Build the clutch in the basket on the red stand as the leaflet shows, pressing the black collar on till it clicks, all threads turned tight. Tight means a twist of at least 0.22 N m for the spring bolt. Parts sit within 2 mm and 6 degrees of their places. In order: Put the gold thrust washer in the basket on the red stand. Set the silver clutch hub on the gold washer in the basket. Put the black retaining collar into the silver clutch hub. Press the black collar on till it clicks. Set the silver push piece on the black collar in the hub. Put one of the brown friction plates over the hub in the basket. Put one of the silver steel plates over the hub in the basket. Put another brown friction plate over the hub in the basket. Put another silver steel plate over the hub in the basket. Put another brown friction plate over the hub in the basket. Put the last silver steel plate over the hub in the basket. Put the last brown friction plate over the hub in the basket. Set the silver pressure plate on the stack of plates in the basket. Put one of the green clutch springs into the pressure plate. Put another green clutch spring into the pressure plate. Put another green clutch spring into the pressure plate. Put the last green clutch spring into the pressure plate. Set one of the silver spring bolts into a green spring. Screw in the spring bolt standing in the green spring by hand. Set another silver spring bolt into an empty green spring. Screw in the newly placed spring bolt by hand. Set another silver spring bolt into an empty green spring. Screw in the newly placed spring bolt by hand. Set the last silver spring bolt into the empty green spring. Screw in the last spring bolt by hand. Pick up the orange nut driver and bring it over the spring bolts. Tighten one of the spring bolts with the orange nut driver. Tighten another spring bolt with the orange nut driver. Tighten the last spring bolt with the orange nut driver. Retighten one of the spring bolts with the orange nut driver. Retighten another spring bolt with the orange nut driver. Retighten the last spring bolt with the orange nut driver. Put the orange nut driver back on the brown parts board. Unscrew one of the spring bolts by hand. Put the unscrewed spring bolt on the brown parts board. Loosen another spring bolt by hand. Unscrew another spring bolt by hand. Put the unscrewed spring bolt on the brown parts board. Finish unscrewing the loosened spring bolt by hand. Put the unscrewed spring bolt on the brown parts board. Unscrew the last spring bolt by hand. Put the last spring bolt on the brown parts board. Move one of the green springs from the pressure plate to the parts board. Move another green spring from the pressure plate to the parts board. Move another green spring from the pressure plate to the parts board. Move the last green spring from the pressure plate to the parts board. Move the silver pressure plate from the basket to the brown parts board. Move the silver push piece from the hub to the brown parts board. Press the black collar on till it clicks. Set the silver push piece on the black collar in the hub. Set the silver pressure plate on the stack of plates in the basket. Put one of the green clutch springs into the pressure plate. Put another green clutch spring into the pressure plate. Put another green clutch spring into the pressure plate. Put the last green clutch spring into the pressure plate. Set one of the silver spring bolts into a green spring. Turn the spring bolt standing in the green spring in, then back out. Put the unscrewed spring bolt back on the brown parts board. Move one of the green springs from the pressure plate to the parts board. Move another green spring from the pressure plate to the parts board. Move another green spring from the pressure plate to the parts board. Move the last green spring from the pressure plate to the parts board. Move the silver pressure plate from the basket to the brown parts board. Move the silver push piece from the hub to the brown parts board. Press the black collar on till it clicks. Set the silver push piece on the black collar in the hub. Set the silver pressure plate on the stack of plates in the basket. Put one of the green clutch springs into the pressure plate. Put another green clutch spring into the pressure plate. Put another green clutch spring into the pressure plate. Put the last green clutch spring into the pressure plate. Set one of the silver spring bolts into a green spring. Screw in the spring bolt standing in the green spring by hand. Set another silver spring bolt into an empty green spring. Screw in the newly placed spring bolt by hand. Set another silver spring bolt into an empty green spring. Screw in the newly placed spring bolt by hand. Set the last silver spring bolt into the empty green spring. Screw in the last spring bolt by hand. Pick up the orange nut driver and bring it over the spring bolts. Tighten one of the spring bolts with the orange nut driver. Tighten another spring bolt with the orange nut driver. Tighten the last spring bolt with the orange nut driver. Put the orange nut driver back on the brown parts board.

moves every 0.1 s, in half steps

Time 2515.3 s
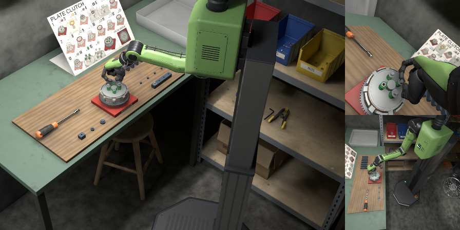C543 R450833664500600500412500548000t508535606i527555608m507544570r490541562e544789640

Rt506497500i495504500
Rt509497500i492504500
Rt508499500i493501500
Rt504501499i496498499
Rt502505499i500493498
